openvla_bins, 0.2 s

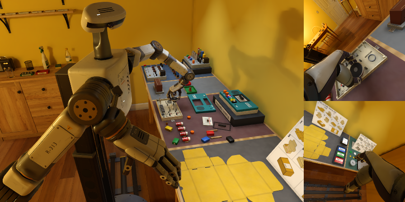R -4 169 524, 5 88 48, 99 3 -16, 96, tips 15 -12 123, 21 106 124, 4 106 125, -13 107 122, -28 104 102. L 172 -20 1700, 5 88 47, 100 -3 -5, 49, tips 15 -13 124, 24 -78 125, 6 -78 125, -10 -43 56, -22 -42 51. Base. Camera 891, -5 -88 -48

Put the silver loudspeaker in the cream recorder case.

128 128 128 128 128 128 255 128 128 128 128 128 128 128 128 128 128 128 128 128 128 128 114 116 153 131 160 146 92 128 128 128 128 128 128 128 128 128 128 128 128 128 128 128 128 128 128
